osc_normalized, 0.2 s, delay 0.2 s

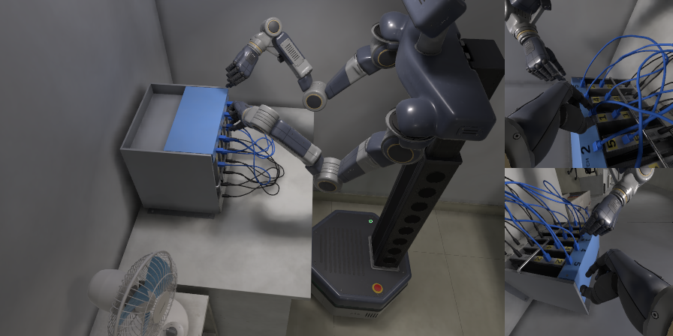R 611 -165 365, 73 6 -68, -3 100 5, 9, tips 15 30 124, 15 64 126, 7 43 74, -10 40 66, -21 39 59. L 583 -2 308, 66 -7 -75, 1 100 -9, 3, tips 15 -34 124, 16 -59 126, 7 -45 65, -10 -43 57, -21 -41 52. Base. Camera 391 948 1234, 8 -63 -77, -99 -11 -2

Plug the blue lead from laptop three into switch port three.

[-0.003, -0.002, 0.001, 0.000, 0.000, 0.000, 0.82, 0.000, 0.000, 0.000, 0.000, 0.000, 0.000, 0.000, 0.000, 0.000, 0.000, 0.000, 0.000, 0.000, 0.000, 0.000, 0.028, -0.002, -0.003, 0.000, 0.000, 0.000, 1.00, 0.000, 0.000, 0.000, 0.000, 0.000, 0.000, 0.000, 0.000, 0.000, 0.000, 0.000, 0.000, 0.000, 0.000, 0.000, 0.000, 0.000, 0.000]
